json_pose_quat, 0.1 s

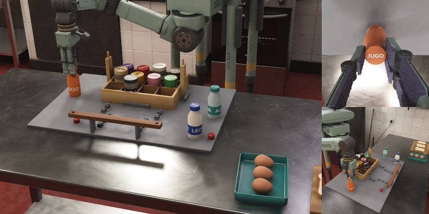R 665 -250 1008, 0 0 -100, 97 25 0, 30. Base. Camera 1924 971 1738, -74 -49 -47, -54 84 -3
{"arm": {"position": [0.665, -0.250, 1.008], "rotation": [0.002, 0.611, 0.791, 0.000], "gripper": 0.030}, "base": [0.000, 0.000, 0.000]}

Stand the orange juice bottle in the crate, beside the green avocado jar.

{"arm": {"position": [0.665, -0.250, 1.014], "gripper": 0.020}}
